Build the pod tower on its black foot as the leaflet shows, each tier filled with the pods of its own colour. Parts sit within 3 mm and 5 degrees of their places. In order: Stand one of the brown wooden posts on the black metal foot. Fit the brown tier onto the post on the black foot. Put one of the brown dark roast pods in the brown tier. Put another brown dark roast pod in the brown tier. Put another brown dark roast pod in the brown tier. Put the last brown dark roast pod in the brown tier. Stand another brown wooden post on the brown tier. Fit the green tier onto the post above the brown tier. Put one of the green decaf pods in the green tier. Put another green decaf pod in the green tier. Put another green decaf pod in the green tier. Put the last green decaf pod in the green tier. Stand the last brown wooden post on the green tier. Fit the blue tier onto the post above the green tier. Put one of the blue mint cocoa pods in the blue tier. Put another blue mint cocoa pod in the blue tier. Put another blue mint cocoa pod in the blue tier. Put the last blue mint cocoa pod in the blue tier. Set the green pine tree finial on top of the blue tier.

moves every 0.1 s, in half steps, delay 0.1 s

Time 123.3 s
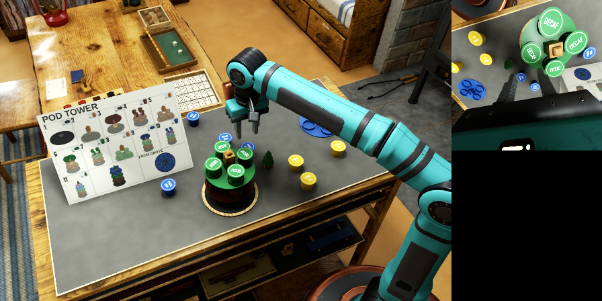C548 R510716459500600498408499462042

R621554609503498499500
R621556609
R619558609
R619558609502498501500
R619558609
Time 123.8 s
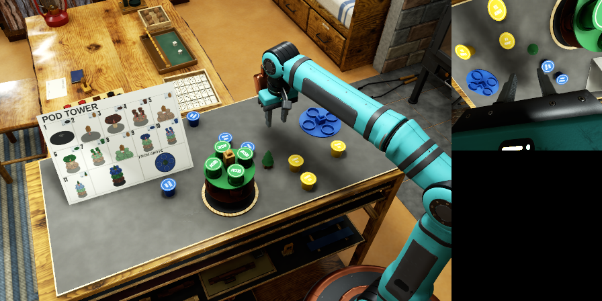C548 R534727481500600499408500461042

R620558610
R621558609503498499500
R621558609
R619558608503498499500
R618562609503498499500
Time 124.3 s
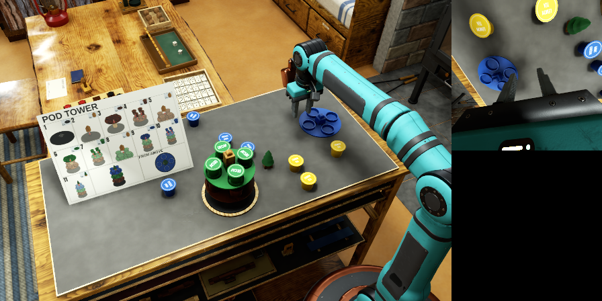C548 R558739503499600499408499460042

R610566601
R598568590
R575564568
R548554544
R527538523
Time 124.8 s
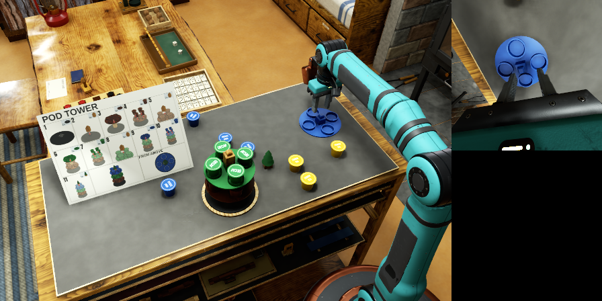C548 R577752522499600499409499459042

R512520508
hold
hold
hold
R499498497
hold
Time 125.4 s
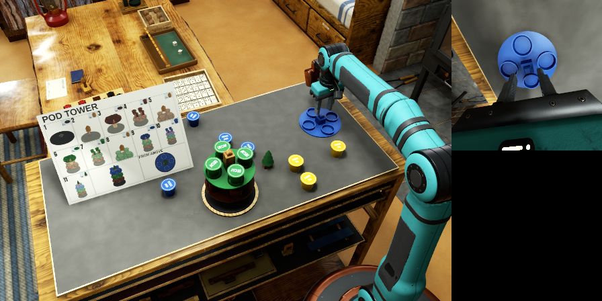C548 R580756524500600500409500459042

hold
hold
R499498497
R497498497
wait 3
R499518497
R499538497500498500500
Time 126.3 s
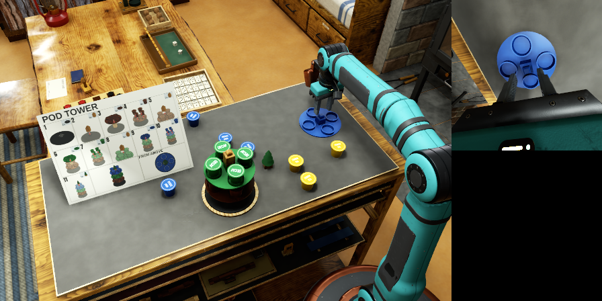C548 R579756524500600500409500459042

R499552497
R501552498
R501540498
R501528498
hold
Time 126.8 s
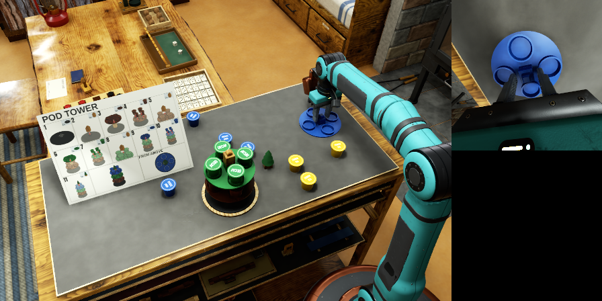C548 R579765524500600500409500458042

hold
hold
R499498497500500500479
hold
hold
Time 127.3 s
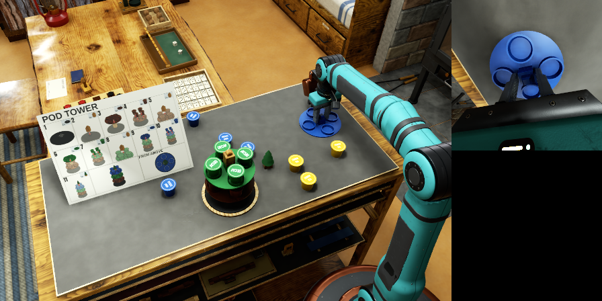C548 R579767524500600500409500458028

hold
hold
R501498498500500500492
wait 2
R499480497
R496462494
R480434477
R459414459
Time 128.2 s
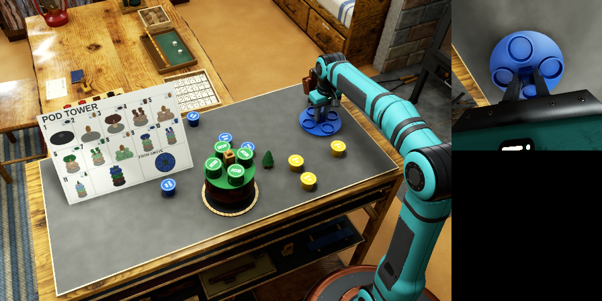C548 R579764524500600500409500458027

R432404433
R411406415500502500500
R399412403
R395416397
R394420395
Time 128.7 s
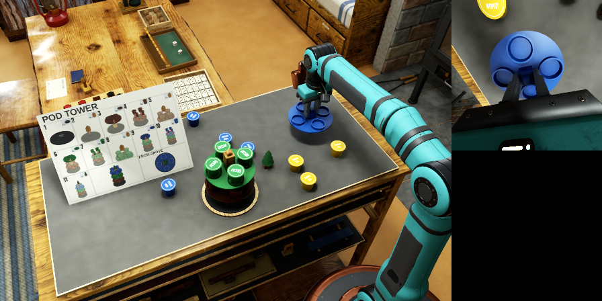C548 R564746510500600500409500459027

R392420394
R392420394500502500500
R390422393
R392422394
R391422395499502502500
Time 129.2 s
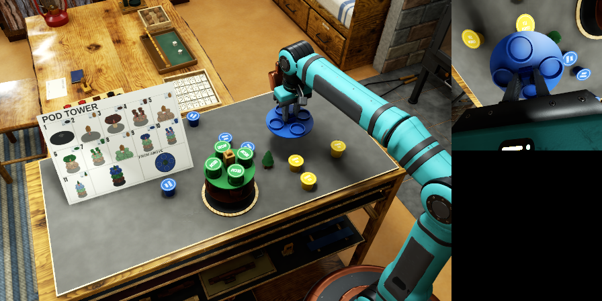C548 R542730489501600500408501460027

R391422395
R391422395
R390424393
R390428391
R387438390499502502500
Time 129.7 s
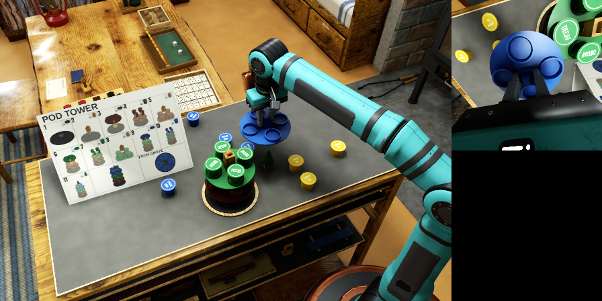C548 R518714466500600501408501460027

R386450390
R393468395
R405486407
R431504432
R457516458
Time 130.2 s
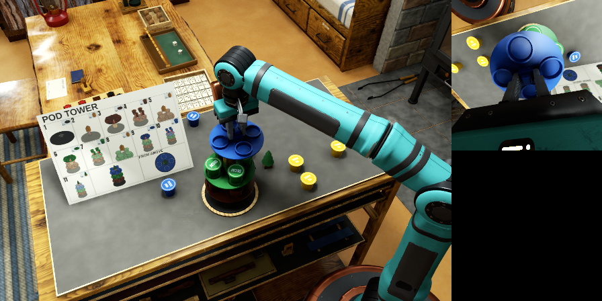C548 R497708446500600501408500461027

R481516479
hold
hold
hold
hold
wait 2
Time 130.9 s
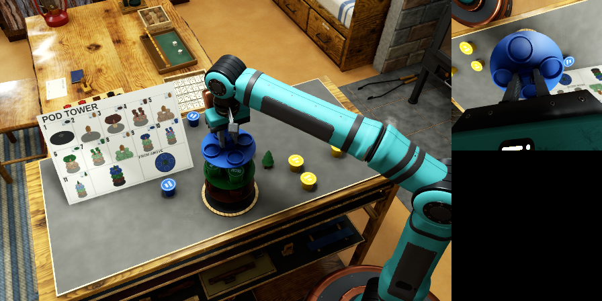C548 R494710443500600500408500461027

R506496502
hold
hold
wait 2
R503506499
R503514499
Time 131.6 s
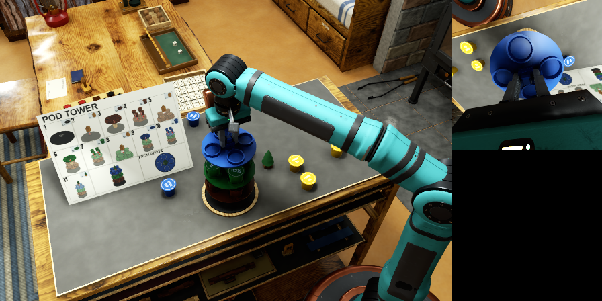C548 R495710444500600500408500461027

R503520497500502500500
R503518497
R503516499
R503514499
R502516501
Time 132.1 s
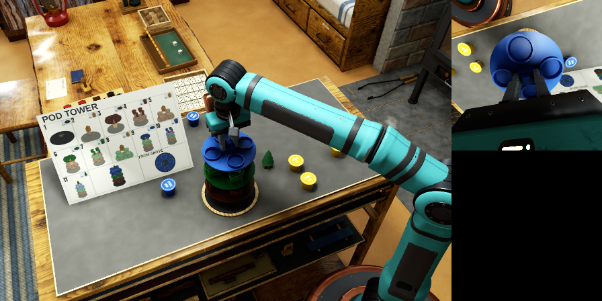C548 R495714443500600500408500462027

R503516499
R503514499
R503510499
R503506499
hold
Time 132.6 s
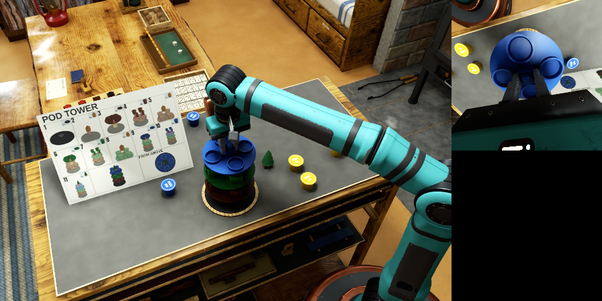C548 R495718443500600500408500462027

hold
R502500501500500500515
hold
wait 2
R503496497
R503480497
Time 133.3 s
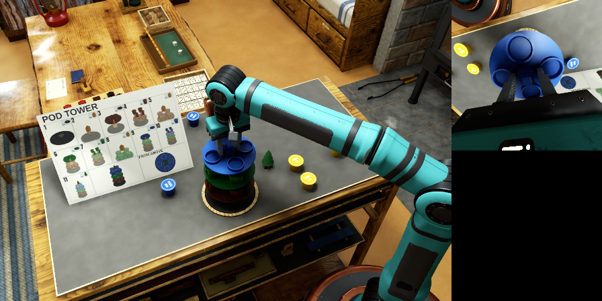C548 R495718444500600500408500462042

R503462499500498500500
R493442501500494500500
R475436507500488500500
R442450514500472500500
R408472520500458500525
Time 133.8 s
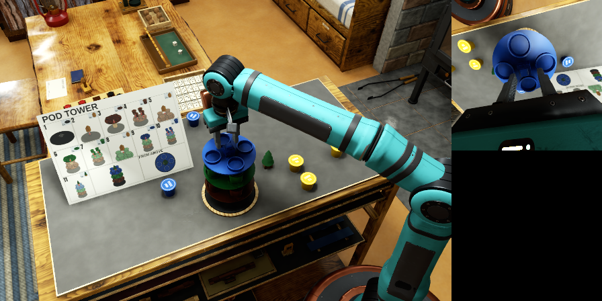C548 R492710444500600500409500458042

R382506522500446500500
R371532521500442500500
R376560512500440500500
R387582506500440500500
R402602498499440501500
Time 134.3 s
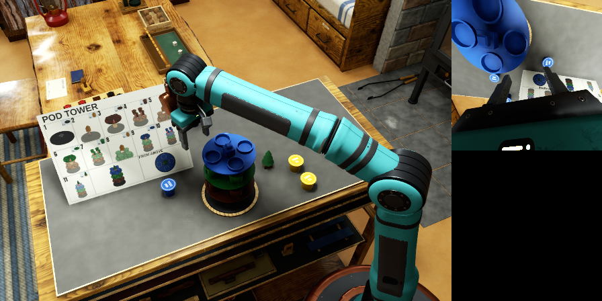C548 R469714448501600500431500428067

R414616490498442501500
R423626487500444503500
R430630485501448502500
R439626486501454502500
R452614488500462500500
